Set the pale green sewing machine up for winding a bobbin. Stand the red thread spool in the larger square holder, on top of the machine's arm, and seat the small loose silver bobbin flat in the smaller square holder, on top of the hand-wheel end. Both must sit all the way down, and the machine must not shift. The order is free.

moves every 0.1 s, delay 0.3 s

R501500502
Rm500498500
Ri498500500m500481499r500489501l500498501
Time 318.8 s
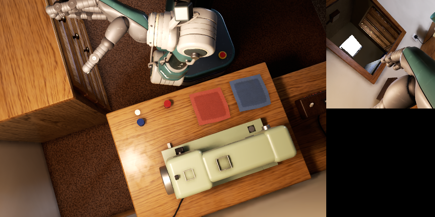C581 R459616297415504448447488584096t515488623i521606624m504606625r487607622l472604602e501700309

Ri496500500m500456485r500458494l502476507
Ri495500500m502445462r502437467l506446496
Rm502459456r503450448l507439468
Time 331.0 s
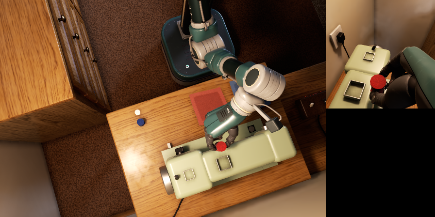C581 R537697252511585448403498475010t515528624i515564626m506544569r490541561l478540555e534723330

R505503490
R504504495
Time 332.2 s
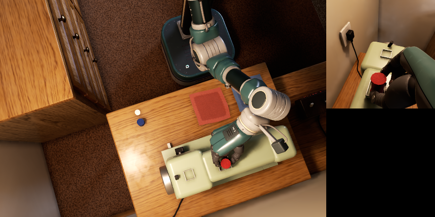C581 R541703242511584448403498475010t516529624i515564626m506544569r490541561l478540555e534721328

R501499501
R501497501
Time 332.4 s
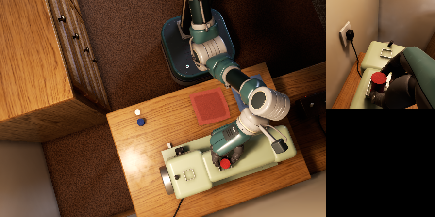C581 R541703242511584448403498475010t515529624i515564625m506544569r490541561l478540555e534721328

R499496501
R498496501
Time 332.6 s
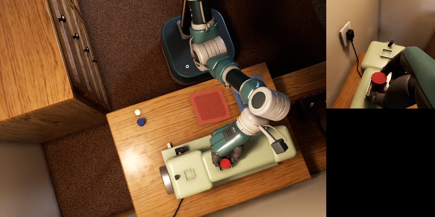C581 R541703241511584448403498475010t515528624i515564625m506544569r490541561l478540555e534721328

hold
Rt502505499i501495499
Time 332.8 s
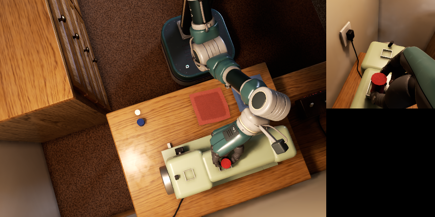C581 R541703241511585448403498475010t514528624i515564625m506544569r490541561l478540555e534721328

hold
hold
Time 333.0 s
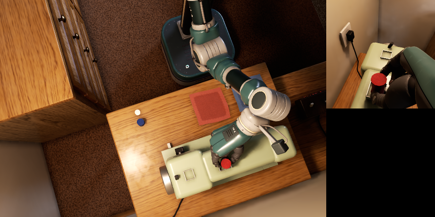C581 R541702241511585448403498475010t514528624i515563625m506544569r490541561l478540555e534720327

hold
hold
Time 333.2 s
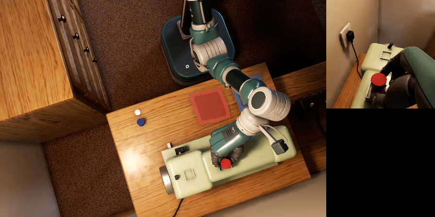C581 R541702241511585448403498475010t514528624i515563625m506544569r490541561l478540555e534720327

R500500502
hold
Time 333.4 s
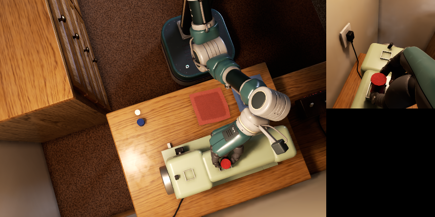C581 R541702241511585448403498475010t515528624i516563625m506544569r490541561l478540555e534720327

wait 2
R501500501498500503500
R501499501497500506500
R501499501497500508500
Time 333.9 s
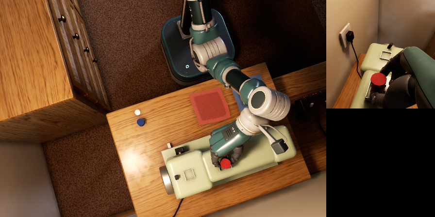C581 R540702241511585448403498475010t515528624i516563625m506544569r490541561l478540555e534720327

R501499501497500507500
R501503501498500504500
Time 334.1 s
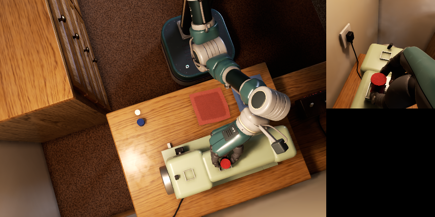C581 R540702241510584447403496475010t515528624i516563625m506544569r490541561l478540555e534721328

R501506502
R501507502
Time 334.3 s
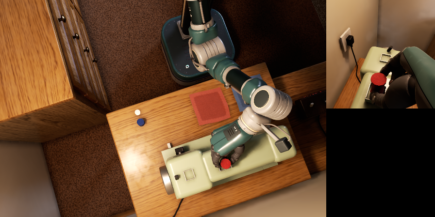C581 R540702241506584446403492476010t515528624i516563625m506544569r490541561l478540555e533721328

R501507501
R501506501
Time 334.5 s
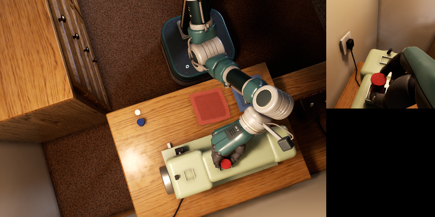C581 R540702241502583444404486476010t515528624i516563625m506544569r490541561l478540555e532722328

R501504501
R501504501
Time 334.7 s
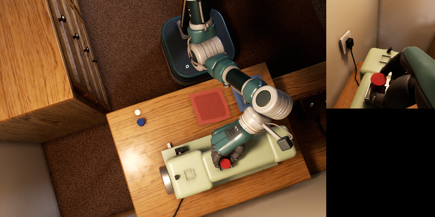C581 R540703241502583444404486476010t515528624i516563625m506544569r490541561l478540555e532723329

hold
hold
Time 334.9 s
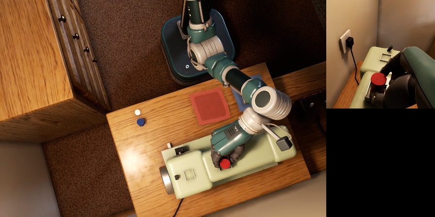C581 R540704241502583444404486476010t515528624i516564625m506544569r490541561l478540555e532723329

R501500501500500500500
hold
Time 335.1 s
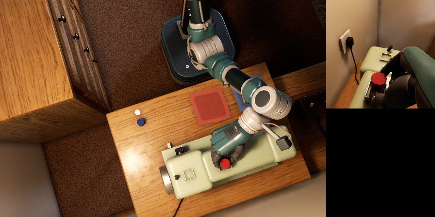C581 R540704241502583444404486476010t516528624i516564625m506544569r490541561l478540555e532723330

hold
hold
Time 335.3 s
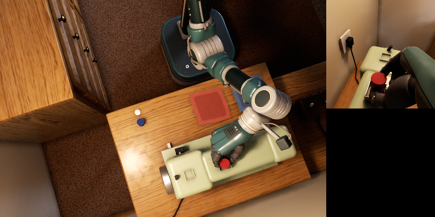C581 R540704241502583444404486476010t516528624i516564625m506544569r490541561l478540555e532723330

Ri500496499
R500501501t500502500i500498500
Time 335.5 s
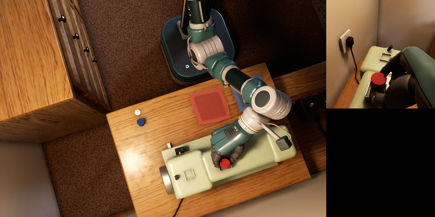C581 R540704241502583444404486476010t516528624i516564625m506544569r490541561l478540555e532723330

R500502501t500499500i500501500
hold
R501503501t500498500i500501500
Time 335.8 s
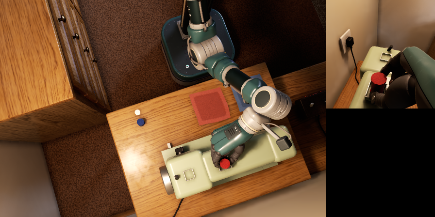C581 R540704241502583444404486476010t516528624i516564625m506544569r490541561l478540555e532723330

Rt499497500i500502500
Rt499495500i500504500
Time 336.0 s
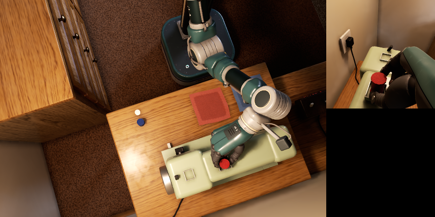C581 R540704241502583444404486476011t516528624i515565626m506544569r490541561l478540555e532723330

Rt498489500i500509499m500500502r500500502l500500502
Rt498487501i500507500
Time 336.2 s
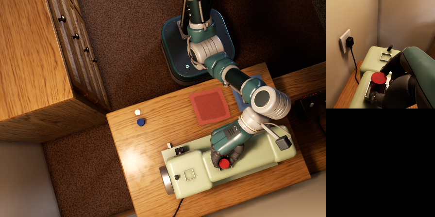C581 R540704241502582443404486476012t517528624i516566626m506544569r490541561l478540555e532723330

Rt497487501m500500502
Rt499498500m500500504r500500502l500500502
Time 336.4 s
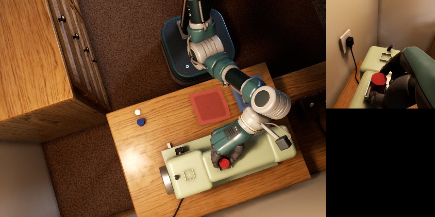C581 R540705241502582443404486476013t517528624i516568626m506544568r490541561l478540555e532723330

R499495505t500503500i499500500
R497490510r500500502
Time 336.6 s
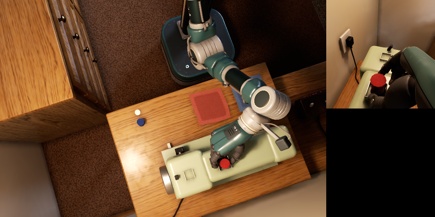C581 R540705241502583444404486476023t516520624i516574625m506544570r490541562l478540557e532723330

R491489516l501499501
R483493523r500499501
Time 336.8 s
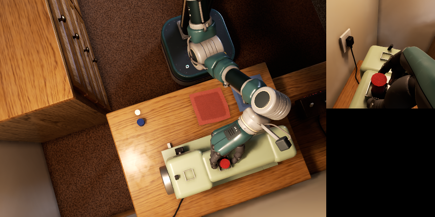C581 R540705241502583444404486476029t515515625i516575626m506544571r490541563l478540558e532723330

R475501528500501500500r500499501
R469509531500503500500
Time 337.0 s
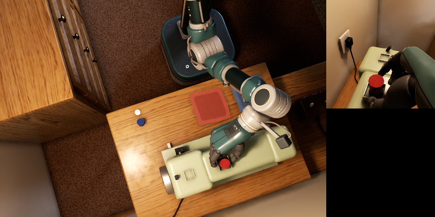C581 R540704242502583444404486476026t515518624i515575626m506543574r490541564l478540559e532723330

R465517531500505499500e476518521
R465522530501506499500
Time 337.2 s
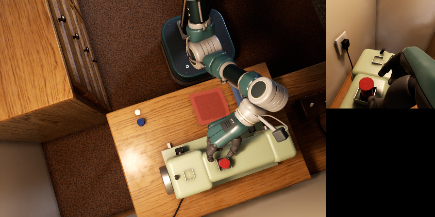C581 R536701247502583444404486476025t515519625i515575626m506543574r490541565l479539559e530725331

R465525529501507498500
R465526528501508498500
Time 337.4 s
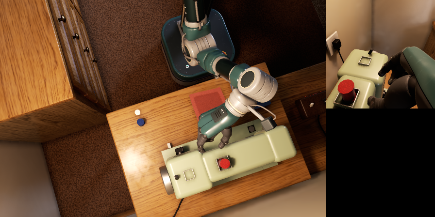C581 R530703254502582443404486477025t515519625i515575626m506543574r490540566l479539559e526729336

R466528526501509498500
R466530524501510498500
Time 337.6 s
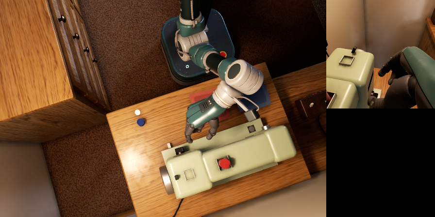C581 R522707260500583444403488481025t515519625i515575626m506543574r490540566l479539559e521733341

R467532524501510498500
R467532523500509498500
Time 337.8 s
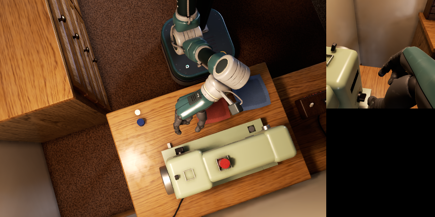C581 R514713266499583444401490487025t515519625i515575626m506543574r490540566l479539559e517737348

R468534522500509498500e484508532
R468535520501509498500e486506531
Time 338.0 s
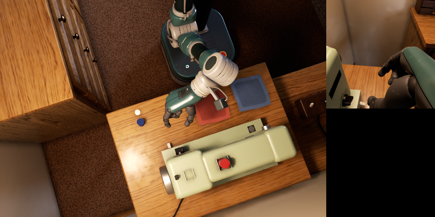C581 R507719271496583445401492494025t515519625i515575626m506543574r490540566l479539559e514740356

R469536519501508498500e489504531
R470538518501507498500
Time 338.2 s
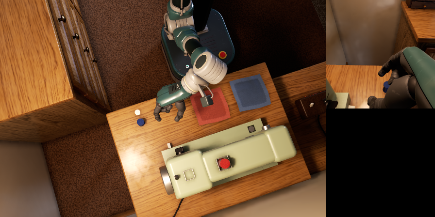C581 R499726276494584445400493501025t515519625i515575626m506544574r490540566l479539559e511743364

R471540516500506498500
R473541514500504499500
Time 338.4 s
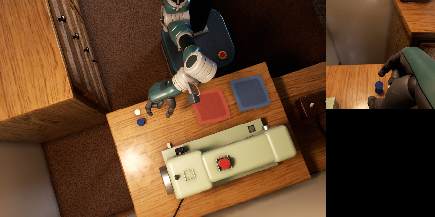C581 R492734281492584446400495507025t515519625i515575626m506544574r490540566l479539559e508744371

R477542512
R480542509500501500500e477495521
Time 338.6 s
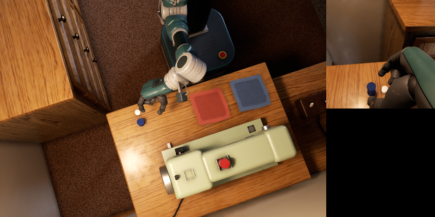C581 R485742285491584447401497512025t515519625i515575626m506544574r490540566l479539559e506745379

R485538505e474494514
R490533502e485496508
